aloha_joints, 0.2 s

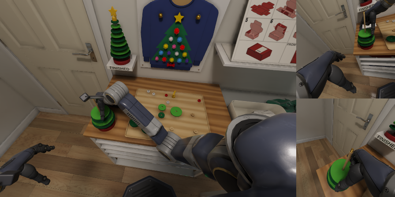R joints -16 33 -16 91 9 -79 36, 527 70 146, -4 39 -92, 100 9 0, 72, tips 15 -13 123, 15 106 124, 7 43 73, -10 40 62, -22 40 57. L joints -63 -45 89 134 61 -81 14, 332 272 167, 0 -26 -97, -100 0 0, 96, tips 15 12 123, 21 -106 124, 4 -106 125, -13 -107 122, -28 -104 102. Torso joints 619. Base. Head -22 50. Camera 104 -27 656, 59 -24 -77, -37 -93 0
[-1.097, -0.777, 1.560, 2.344, 1.065, -1.408, 0.240, 1.00, 0.015, 0.012, 0.123, 0.021, -0.106, 0.124, 0.004, -0.106, 0.125, -0.013, -0.107, 0.122, -0.028, -0.104, 0.102, -0.276, 0.569, -0.273, 1.584, 0.152, -1.386, 0.636, 0.75, 0.015, -0.013, 0.123, 0.015, 0.106, 0.124, 0.007, 0.043, 0.073, -0.010, 0.040, 0.062, -0.022, 0.040, 0.057, 0.619, 0.000, 0.000, 0.000, -0.384, 0.872]

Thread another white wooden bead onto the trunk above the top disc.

[-1.097, -0.777, 1.560, 2.344, 1.065, -1.409, 0.240, 1.00, 0.015, 0.012, 0.123, 0.021, -0.106, 0.124, 0.004, -0.106, 0.125, -0.013, -0.107, 0.122, -0.028, -0.104, 0.102, -0.263, 0.565, -0.267, 1.597, 0.161, -1.396, 0.621, 0.65, 0.015, 0.000, 0.125, 0.015, 0.098, 0.126, 0.007, 0.043, 0.074, -0.010, 0.040, 0.066, -0.021, 0.039, 0.060, 0.619, 0.000, 0.000, 0.000, -0.383, 0.872]
